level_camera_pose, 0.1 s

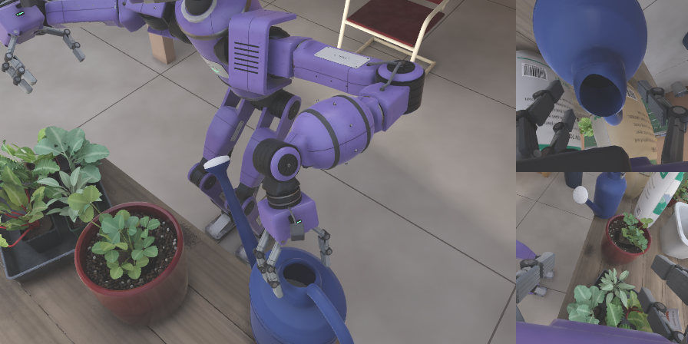R -457 624 809, 58 67 -46, -57 -6 -82, 128. L 86 797 397, 20 87 -44, 91 0 41, 108. Camera 1102, 0 77 64, 100 0 0
R386656452558567454443494418128 L521699349520587456591500541108

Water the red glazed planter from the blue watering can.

L521692351520584450594498534108
